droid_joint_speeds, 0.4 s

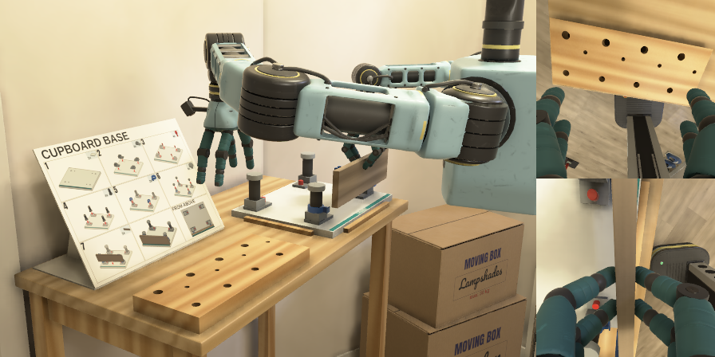R joints 64 90 -66 116 -90 89 31, 387 -400 114, -1 1 -100, -100 8 1, 9, tips 19 -13 131, 19 13 131, -19 13 130, -19 -13 130. L joints 97 31 -86 86 -84 99 -35, 514 122 208, 0 0 -100, 0 -100 0, 112, tips 19 66 131, 19 -66 131, -19 -66 131, -19 66 131. Torso joints 740. Base. Camera -19 1145 512, 39 -88 -27, -92 -40 0

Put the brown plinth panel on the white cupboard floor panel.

[-0.02, -0.01, -0.02, -0.01, -0.02, -0.04, 0.00, 1.00, 0.000, 0.000, 0.000, 0.000, 0.000, 0.000, 0.000, 0.000, 0.000, 0.000, 0.000, 0.000, 0.00, 0.00, 0.00, 0.00, 0.00, 0.00, 0.00, 0.00, 0.000, 0.000, 0.000, 0.000, 0.000, 0.000, 0.000, 0.000, 0.000, 0.000, 0.000, 0.000, 0.000, 0.000, 0.000, 0.000]
